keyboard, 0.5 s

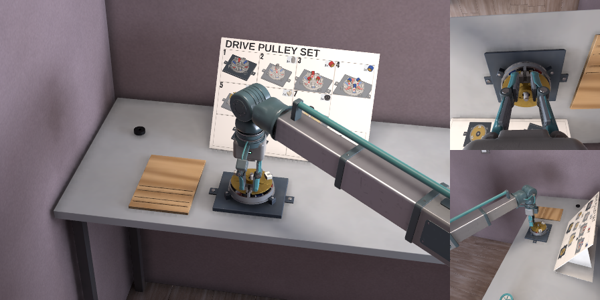R 55 1110 1423, 0 100 0, -98 0 18, 19. Base. Camera 1185, 0 58 82, 100 0 0

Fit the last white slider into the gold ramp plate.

> f7 x19
